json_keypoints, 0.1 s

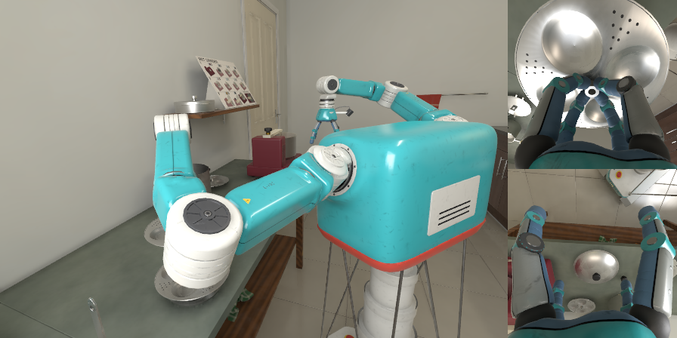R 409 -90 266, 0 0 -100, 0 100 0, 126, tips 0 -73 123, 72 0 123, 0 72 123, -72 0 123. L 168 551 185, 0 1 -100, 54 -84 -1, 10, tips 0 11 122, 12 0 122, 0 -13 122, -12 0 122. Base. Camera -391 632 467, 86 -41 -29, -45 -89 -5
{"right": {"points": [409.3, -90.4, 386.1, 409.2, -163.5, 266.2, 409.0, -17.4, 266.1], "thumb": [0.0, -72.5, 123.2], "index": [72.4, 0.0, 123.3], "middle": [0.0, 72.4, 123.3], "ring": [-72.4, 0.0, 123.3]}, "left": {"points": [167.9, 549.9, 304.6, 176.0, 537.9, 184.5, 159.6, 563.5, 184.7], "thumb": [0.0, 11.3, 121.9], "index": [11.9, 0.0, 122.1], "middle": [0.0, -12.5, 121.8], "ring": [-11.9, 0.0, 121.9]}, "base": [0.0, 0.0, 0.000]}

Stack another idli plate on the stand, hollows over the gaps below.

{"right": {"points": [409.3, -90.5, 386.1, 409.3, -163.6, 266.1, 409.2, -17.5, 266.1]}, "left": {"points": [167.1, 550.2, 303.5, 172.4, 542.6, 183.4, 161.6, 559.4, 183.5], "thumb": [0.0, -6.6, 110.1], "index": [-15.9, 0.0, 101.3], "middle": [0.0, 14.3, 102.0], "ring": [15.0, 0.0, 102.0]}, "base": [0.0, 0.0, 0.001]}
